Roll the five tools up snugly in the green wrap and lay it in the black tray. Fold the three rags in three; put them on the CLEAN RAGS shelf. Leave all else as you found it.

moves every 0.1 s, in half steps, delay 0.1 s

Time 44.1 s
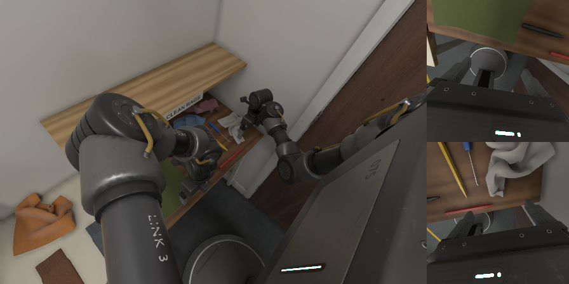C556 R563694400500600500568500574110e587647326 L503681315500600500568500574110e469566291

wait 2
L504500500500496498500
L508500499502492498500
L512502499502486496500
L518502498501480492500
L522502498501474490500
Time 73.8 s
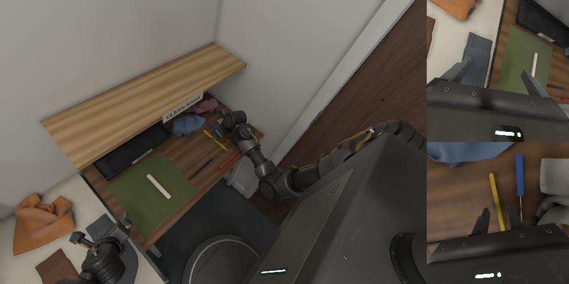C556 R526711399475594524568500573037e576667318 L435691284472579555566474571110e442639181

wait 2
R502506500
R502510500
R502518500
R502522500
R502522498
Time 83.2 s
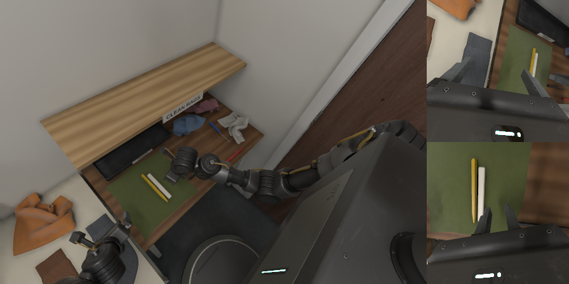C556 R480704340472595513537498593029e570666314 L435691284472579555566474571110e442639181

R570502535502464496500
R568502533502468496500
R542500520500480496500
R517500508500492498500
R502500502
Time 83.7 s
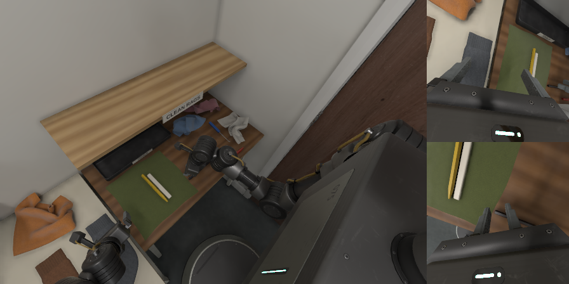C556 R493704347472596507515497599032e573668305 L436691284472579555566474571110e442639181

R521500512502490498500e509502493
R547500523502476496500e508502477
R546500521500478496500e506502479
R523500510500490498500e506502495
Re509502507
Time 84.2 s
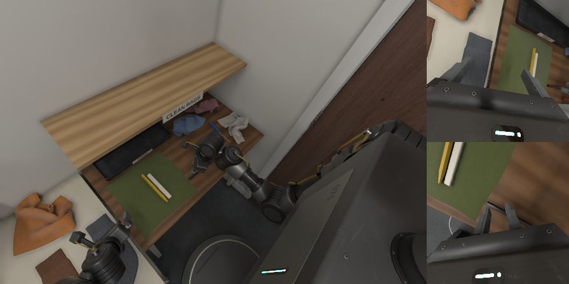C556 R500704350473596504503497600032e575668301 L436691284472579555566474571110e442639181

hold
R513500507500494500500e509502505
R538500520500480498500e505502493
R561500530500470496503
R570500533502466496500
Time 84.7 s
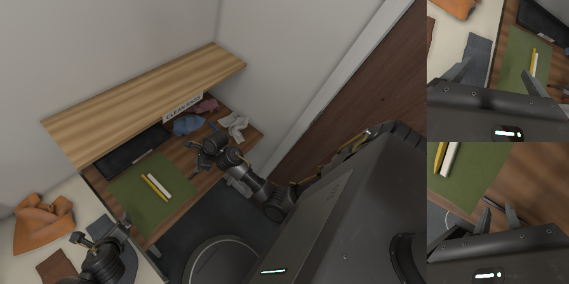C556 R507704353475597501491497600032e576669301 L435691284472579555566474571110e442639181

R570500533502464496500e504500496
R572500535501464494500e509502509
R572500537499464494500e506502516
R572500537499464494500
R570498535500464496500
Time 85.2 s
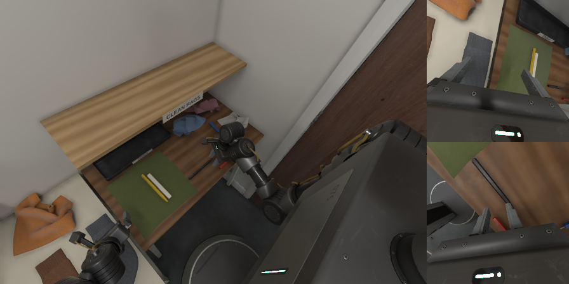C556 R523704361478597494464498593035e576669300 L435692284472579555566474571110e442639181

R570498535502464496503
R570500535501464494500
R572502535501464494500
R566510531500468496500
R553522525500474496500
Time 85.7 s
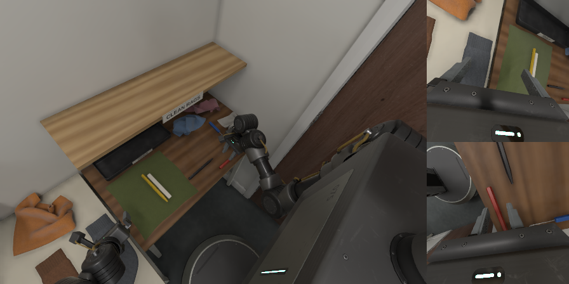C556 R541704370485598489437499577038e577669305 L435691284472579555566474571110e442639181

R536530518500482496500
R517532508
R504524502
R500514498502500500500
R500504500
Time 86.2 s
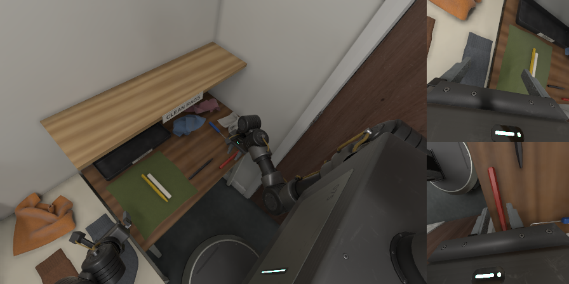C556 R547711373488598487429500570038e579669307 L435691284472579555566474571110e442639181

hold
hold
R500504500
R500510502
R500518502
R500524504
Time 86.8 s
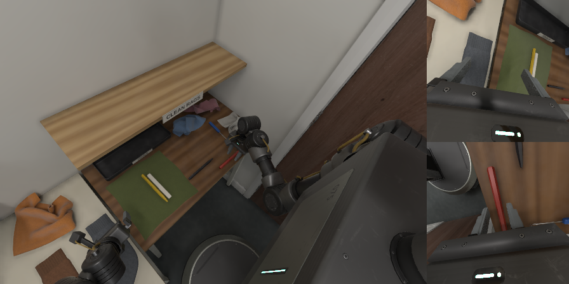C556 R547712373488598488429500570038e579669307 L435691284472579555566474571110e442639181

R500524504
R500520504
R500514502
R500510500
hold
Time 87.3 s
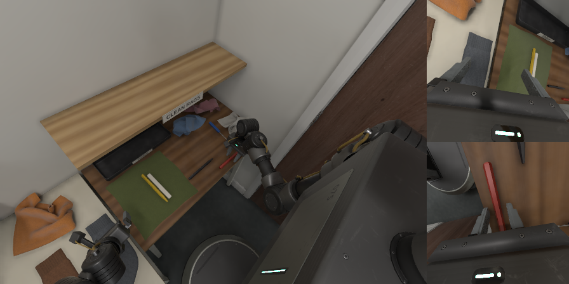C556 R547717373488598488429500570038e579669307 L435691284472579555566474571110e442639181

hold
hold
R500500500500500500462
hold
hold
hold
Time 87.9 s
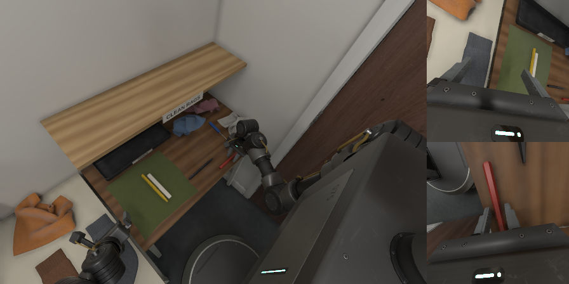C556 R547718373488598488429500570016e579669307 L435691284472579555566474571110e442639181

hold
hold
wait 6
R496484500498504500500
R494470499498508500500
R490462497498510502500
